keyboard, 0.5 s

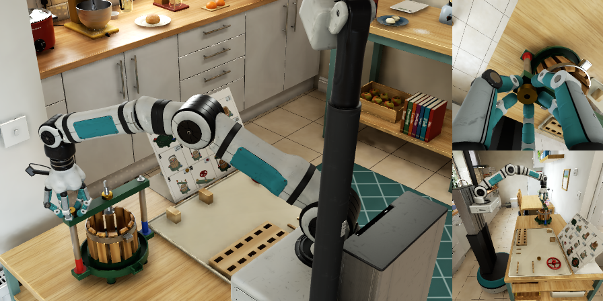R -428 987 1304, 0 100 0, 91 0 41, 33, tips 0 -25 146, 23 -9 147, 15 19 146, -13 21 147, -24 -7 146. Base. Camera 1251, 0 52 85, 100 0 0

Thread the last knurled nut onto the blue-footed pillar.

> d16 r48 w12 q3 z8 thumb 0 -4 0 index 4 0 0 middle 2 4 1 ring -3 2 0 little -4 -2 1
